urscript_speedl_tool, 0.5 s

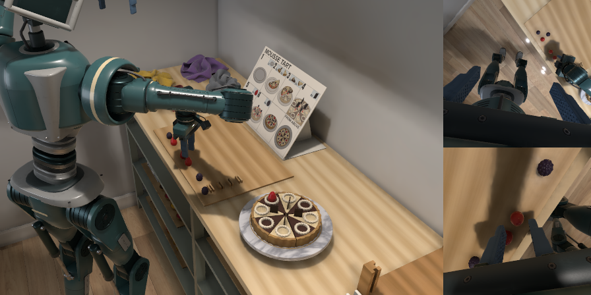R -118 857 1224, 1 100 -1, -40 -1 -92, 36. L -333 408 1381, 0 100 0, 90 0 -43, 110. Base. Camera 928, 0 57 82, 100 0 0

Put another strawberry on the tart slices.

speedl(in_tool([-0.006, -0.003, 0.066, 0.00, 0.00, 0.00]), a=5) # right
rq_move(171) # right
speedl(in_tool([0.000, 0.000, 0.000, 0.00, 0.00, 0.00]), a=5) # left
rq_move(0) # left
set_base([0.000, 0.000, 0.000])
